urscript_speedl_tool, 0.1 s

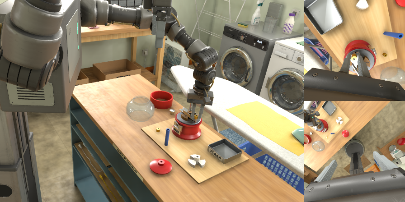R 35 248 823, 0 100 0, 7 0 -100, 110. L 262 695 1148, 0 100 6, -99 0 10, 22. Base. Camera 828, 4 49 87, 100 -8 0

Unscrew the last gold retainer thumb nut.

speedl(in_tool([0.000, 0.000, 0.000, 0.00, 0.00, 0.00]), a=5) # right
rq_move(0) # right
speedl(in_tool([0.000, -0.002, -0.007, -0.11, 0.00, -2.00]), a=5) # left
rq_move(227) # left
set_base([0.000, 0.000, 0.00])
